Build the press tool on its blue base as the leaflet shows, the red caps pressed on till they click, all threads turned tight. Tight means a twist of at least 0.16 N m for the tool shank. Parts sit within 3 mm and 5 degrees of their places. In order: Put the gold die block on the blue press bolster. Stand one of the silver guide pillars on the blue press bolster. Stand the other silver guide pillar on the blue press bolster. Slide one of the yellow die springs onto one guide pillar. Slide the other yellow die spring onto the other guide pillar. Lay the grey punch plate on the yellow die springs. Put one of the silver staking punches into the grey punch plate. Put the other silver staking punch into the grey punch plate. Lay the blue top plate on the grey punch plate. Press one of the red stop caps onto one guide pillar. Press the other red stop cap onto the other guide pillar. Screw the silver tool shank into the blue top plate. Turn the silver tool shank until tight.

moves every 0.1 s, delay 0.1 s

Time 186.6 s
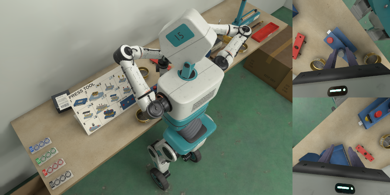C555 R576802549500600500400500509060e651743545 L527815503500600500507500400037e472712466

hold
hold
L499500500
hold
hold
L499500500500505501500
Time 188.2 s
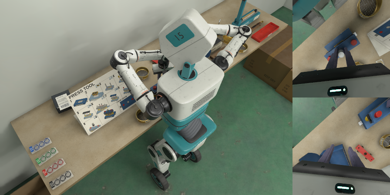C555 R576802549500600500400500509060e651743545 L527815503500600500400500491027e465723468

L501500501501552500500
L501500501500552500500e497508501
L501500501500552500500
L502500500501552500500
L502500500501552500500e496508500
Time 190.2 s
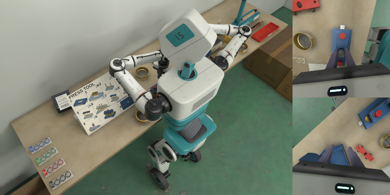C555 R576802550500600500400500509060e651743545 L527815504500600500570500429027e460740469

hold
L499500499500500500511
hold
hold
hold
hold
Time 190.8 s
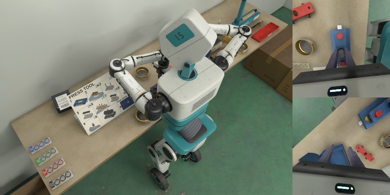C555 R576803549500600500400500509060e651743545 L527815503500600500568500427036e460740469

hold
hold
L501500501500486500500
L500500501500464500500e501495500
L500500500500452500500
L500500500500449500500e502493500
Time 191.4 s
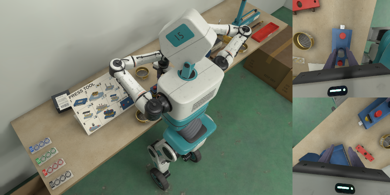C555 R576802549500600500400500509060e651743545 L527815503500600500585500447038e460739469

L500500500500448500500
L500500500500448500500
L500500500500448499500e501494499
L500500500500448500500
L500500500500448500500
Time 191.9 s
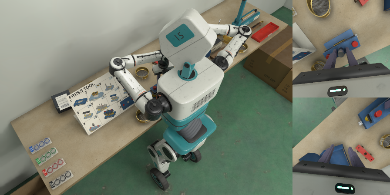C555 R576803549500600500400500509060e651743545 L527816503500600500591500542038e461736469

L501500500500448500500e502493500
L500500500500448500500
L500500500500448500500
L500500499499448499500e502492499
L500500500499448499500
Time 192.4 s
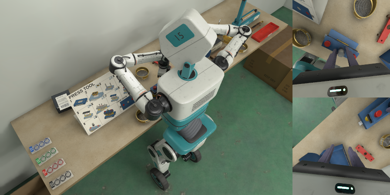C555 R576802549500600500400500509060e651743545 L527816503500600500504500600038e462732468

L500499500500448500500
L500500500500448500500e503491499
L500500500500448500500
L500500500499448500500
L500500500499448499500e504490499
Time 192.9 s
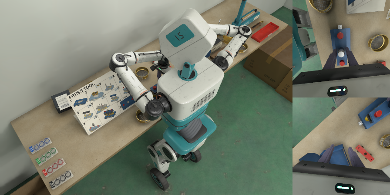C555 R576803549500600500400500509060e651744545 L527815503500600501424500565038e463728468

L500500500500448500500
L500500500500449500500
L500500500500449500500e505489499
L500500500500448499500
L500500500500448499500e506487498
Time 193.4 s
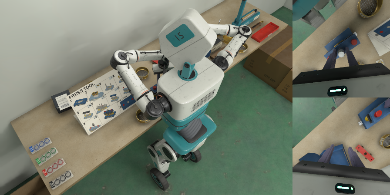C555 R576802550500600500400500509060e651743545 L527815503500600500407500462038e466721467

L500500500500448500500
L500499500499448500500
L500499500500448499500e508488498
L500500500500448499500
L500500500500462500500
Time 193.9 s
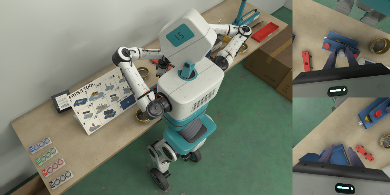C555 R576803549500600500400500509060e651743545 L527815503500600500482500402038e470714466

L500500500500484500500
hold
L500500500500500500463
hold
hold
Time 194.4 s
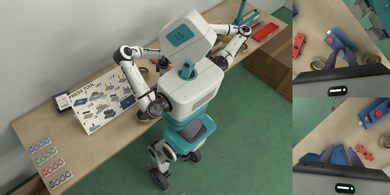C555 R576802549500600500400500509060e651743545 L527815503500600500507500400038e471713466

hold
hold
L500500500500514500500e499502500
L500500500500535500500
L500500500500548500500
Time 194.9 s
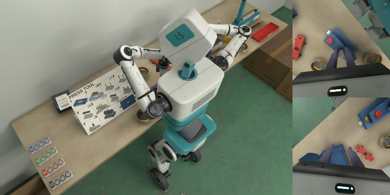C555 R576803549500600500400500509060e651743545 L527815503500600500498500400027e471713466

L500500500500552500500e491513502
L500500501500552500500
L500500501500552500500
L500500501501552500500e494511501
L500500501501552500500
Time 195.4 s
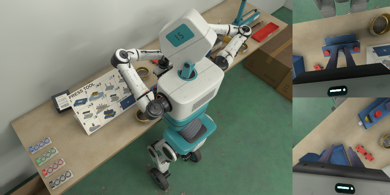C555 R576802549500600500400500509060e651743545 L527815503500600500417500445027e466721467

L500500501501552500500
L501500501501552500500e496509501
L501500501500552500500
L501500501500552500500
L501500501501552500500e496508500
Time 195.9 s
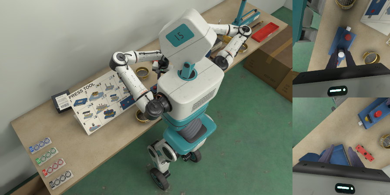C555 R576802549500600500400500509060e651743545 L527816503500600500413500549027e463728468

L501500500501552500500
L501500500501552500500
L501500500500552500500e497506500
L501500500500552500500
L501500500501552500500
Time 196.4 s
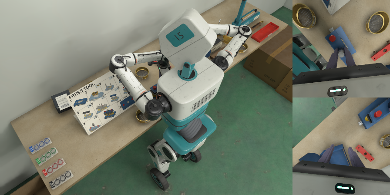C555 R576802549500600500400500509060e651743545 L527816503500600500494500600027e462733469

L501500500501552500500e498506500
L501500499500552500500
L501500499500552499500
L501500499500552499500e497505499
L500500499500552500500
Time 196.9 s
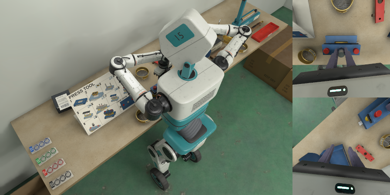C555 R576803550500600500400500509060e651743545 L527816504500600500575500567027e461736469

L500500499501552500500
L500500499500552499500
L500500499500552500500e499504500
L500500499500552500500
L500500499500552500500
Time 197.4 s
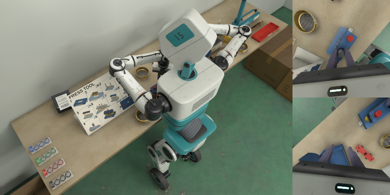C555 R576802550500600500400500509060e651743545 L527816504500600500596500473027e461739469

L500500499500539500500e500501500
L500500499500517500500
hold
hold
L499500499500500500510
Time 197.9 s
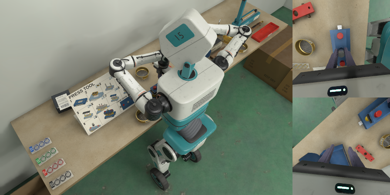C555 R576803550500600500400500509060e651743545 L527816504500600500568500427027e460740469

hold
hold
hold
L500500500500494500500
L500500500500475500500
L500500500500457500500
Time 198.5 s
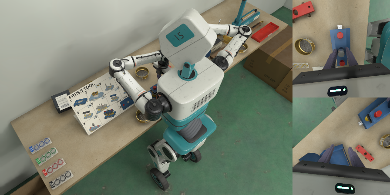C555 R576802549500600500400500509060e651743545 L527816503500600500571500429037e460740469

L500500500500450500500
L501500500500448500500e502492500
L500500500500448500500
L500500500500448500500
L500500500500448499500
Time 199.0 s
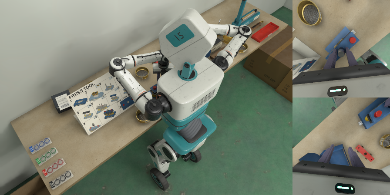C555 R576803549500600500400500509060e651743545 L527816503500600500599500513037e461737469

L500500500500448499500e502494500
L500500500499448500500
L500500500499448500500e502493500
L500500500500448500500
L500499500500448500500e504490500
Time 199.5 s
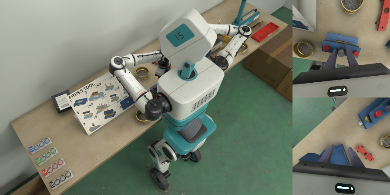C555 R576803549500600500400500509060e651743545 L527816503500600500533500594037e461734468

L500500500500448500500
L500500500500448500500
L500500500499448499500e502493499
L500500500499448499500
L500500500500448500500
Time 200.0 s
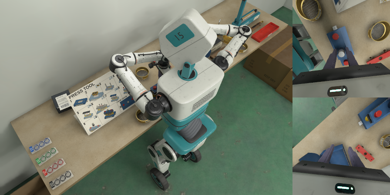C555 R576803549500600500400500509060e651743545 L527816503500600500438500579037e463729468

L500500500500448500500e505490500
L500500500500448500500
L500500500500448500500
L500500500500449499500e505490499
L500500500499449499500
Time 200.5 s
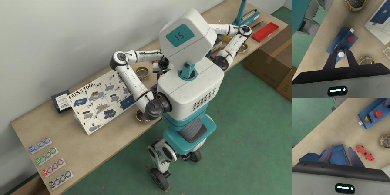C555 R576802549500600500400500509060e651743545 L527816503500600501400500500037e465725468

L500500500499448499500
L500500500500448500500e506487498
L500500500500448500500
L501499500500448500500
L500500500500448500500e509485498
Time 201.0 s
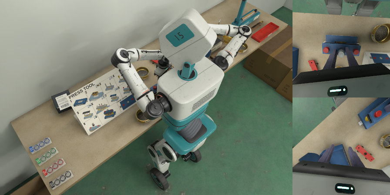C555 R576803549500600500400500509060e651743545 L527816503500600500454500411037e469717467

L500500500500453499500
L500500500500473499500
L500500500500491500500
hold
L500500500500501500463
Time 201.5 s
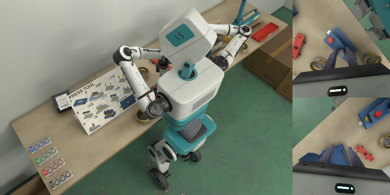C555 R576802549500600500400500509060e651743545 L527816503500600500507500400037e471714466

hold
hold
hold
hold
hold
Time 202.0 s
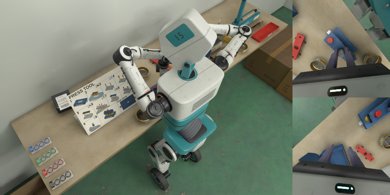C555 R576803549500600500400500509060e651743545 L527816503500600500507500400027e471714466

L500500500500505500500
L500500500500524500500
L500500500500543500500e493510501
L500500500500551500500
L500500500500552500500
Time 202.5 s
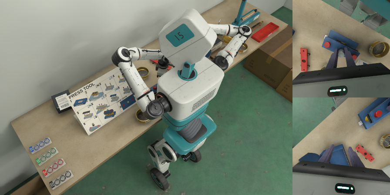C555 R576803549500600500400500509060e651743545 L527816503500600500453500412027e468718467

L500500500501552500500e494510501
L500500500501552500500
L500500500501552500500
L500500500500552500500
L500500500500552500500e496509501
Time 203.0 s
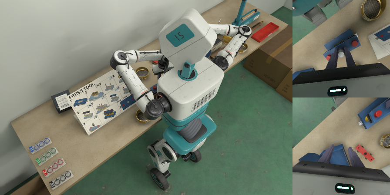C555 R576802550500600500400500509060e651743545 L527816503500600500402500482027e465724468

L500500500501552500500
L500500500501552500500
L500500500500552500500
L501500500500552500500e499506501
L501500500501552500500
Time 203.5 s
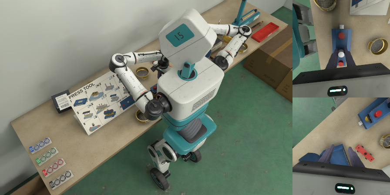C555 R576803549500600500400500509060e651743545 L527816503500600500432500573027e463730468

L501500500501552500500
L501500500501552500500
L501500500500552500500e499505501
L501500500500552500500
L501500500501552500500
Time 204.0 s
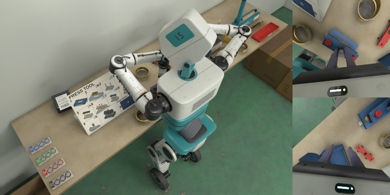C555 R576802550500600500400500509060e651743545 L527816503500600500524500597027e462733469

L500500500501552500500e498506500
L500500500500552499500
L500500500500552499500
L501500500501552500500e497505499
L501500500501552500500
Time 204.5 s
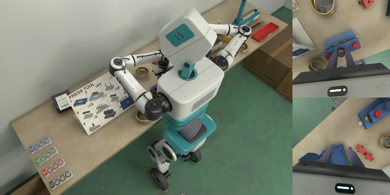C555 R576803549500600500400500509060e651743545 L527816503500600500597500522027e461738469

L500500500500552500500e498502499
L500500500500552499500
L500500499500552500500
L500500499500547500500
L500500500500527500500
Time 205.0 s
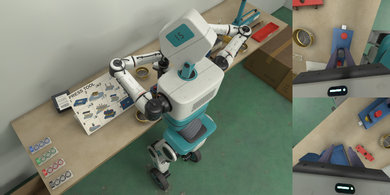C555 R576803550500600500400500509060e651743545 L527816503500600500579500438027e460740469

L500500500500509500500
hold
hold
L500500500500499500510
hold
hold
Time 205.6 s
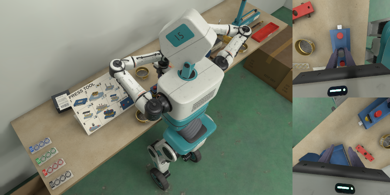C555 R576802549500600500400500509060e651743545 L527816503500600500568500427027e460741469

hold
L500500500500495500500
L500500500500476500500e500493499
L500500500500457500500
L500500500500449500500
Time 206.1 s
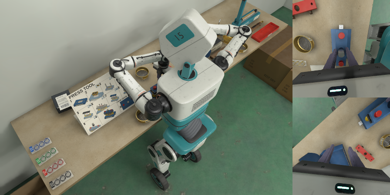C555 R576803549500600500400500509060e651743545 L527816503500600500579500439037e460740469

L500500500500448500500
L500500500500448500500e500494499
L500500500500448500500
L500500500500448500500
L500500500500448499500e501493499
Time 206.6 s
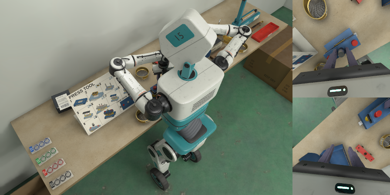C555 R576802549500600500400500509060e651744545 L527816503500600500591500542037e461737469

L500500500500448499500
L500500500500449500500
L500500500499449500500
L500499500499448500500e503491500
L500499500500448500500
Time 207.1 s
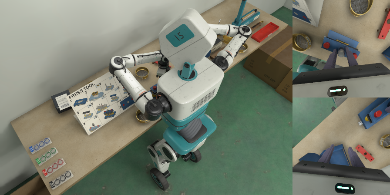C555 R576802549500600500400500509060e651743545 L527816503500600500524500597037e461735469

L500500500500448500500
L500500500500448500500e503492500
L500500500500448500500
L500500499499448499500
L500500499499448499500e503491499
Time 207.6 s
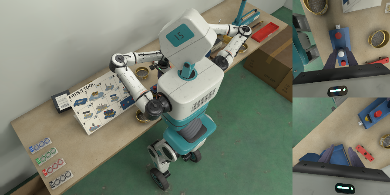C555 R576802549500600500400500509060e651743545 L527816503500600501431499572037e463730468

L500500501500448500500
L500500500500453500500
L500500500500473500500
L500500500500492500500
hold
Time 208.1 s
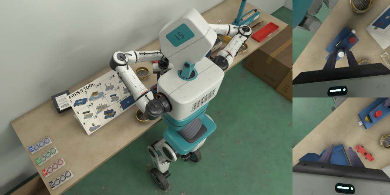C555 R576803549500600500400500509060e651743545 L527816503500600500400500497037e464726468

L500500500500500500463
hold
hold
hold
hold
hold
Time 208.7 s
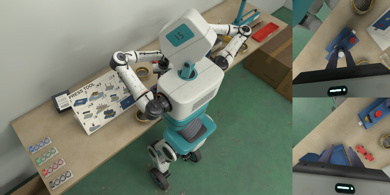C555 R576802549500600500400500509060e651743545 L527816503500600500400500496027e464726468

L500500500500505500500
L500500500500525500500e499503500
L500500500500545500500
L500500500500552500500e497509501
L500500500500553500500
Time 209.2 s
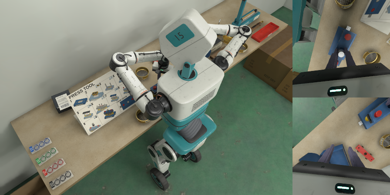C555 R576803549500600500400500509060e651743545 L527816503500600500409500542027e463728468

L500500500500554500500
L500500500500554500500e497507500
L500500500500553500500
L500500500501553500500
L500500500501554500500e498506500
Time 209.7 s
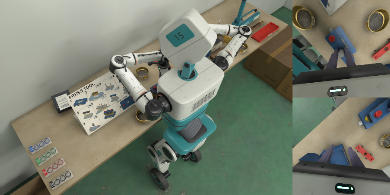C555 R576803549500600500400500509060e651743545 L527816503500600500489500599027e462733469

L500500500501554500500
L500500500501553500500
L500500500501553500500e499504500
L500500500501554500500
L500500500501554500500
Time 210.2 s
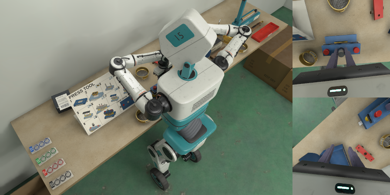C555 R576803549500600500400500509060e651743545 L527816503500600500579500561027e461736469

L500500500501554500500
L500500500500552500500e499503500
L500500500500546500500
L500500500500539500500
L501500500500532500500
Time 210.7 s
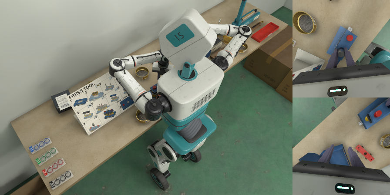C555 R576802549500600500400500509060e651743545 L527816503500600500596500472027e460739469

L501500500500528500500
L501500500500524500500
L500500500500519499500e499499499
L500500499500515499500
L500500499500511500500
